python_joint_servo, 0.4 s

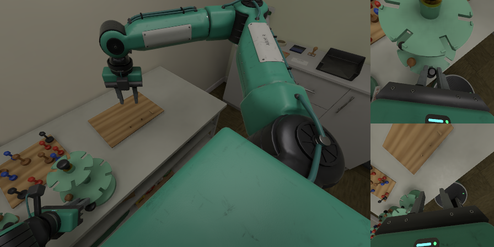R joints 106 50 -100 113 99 -81 96, 545 -208 306, 7 8 -99, -55 -83 -11, 39. L joints 79 50 -111 137 -148 54 -120, 434 105 126, 41 -40 -82, -70 -71 0, 22. Torso joints 695. Base. Camera 109 -55 680, 44 -45 -78, -71 -70 0
right.servo_j([1.849, 0.867, -1.754, 1.968, 1.720, -1.422, 1.676])
right.gripper.move(0.039)
left.servo_j([1.385, 0.878, -1.938, 2.387, -2.578, 0.946, -2.095])
left.gripper.move(0.022)
torso.move(0.695)
base.move(0.000, 0.000, 0.000)

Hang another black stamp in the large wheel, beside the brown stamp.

right.servo_j([1.846, 0.867, -1.755, 1.970, 1.716, -1.419, 1.677])
left.servo_j([1.454, 0.903, -1.982, 2.316, -2.470, 0.813, -2.245])
left.gripper.move(0.017)
torso.move(0.697)
